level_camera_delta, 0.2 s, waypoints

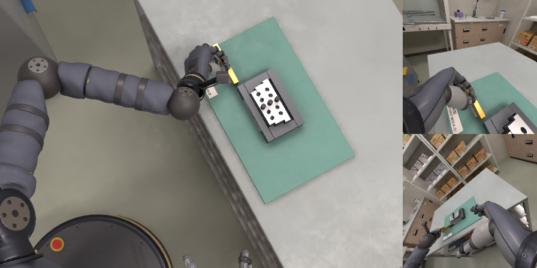R 26 1066 -63, -13 32 94, 96 26 5, 96, tips 15 -12 123, 21 106 124, 4 106 125, -13 107 122, -28 104 102. L 51 1261 403, 60 78 20, 31 0 -95, 1, tips 15 -34 124, 16 -57 125, 7 -44 73, -10 -40 65, -21 -40 59. Camera 1327, 0 99 17, 100 0 0

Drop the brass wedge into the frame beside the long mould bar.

R500500500 L500497499500499501499t502483494i503515494m500500496r500500496l501500496
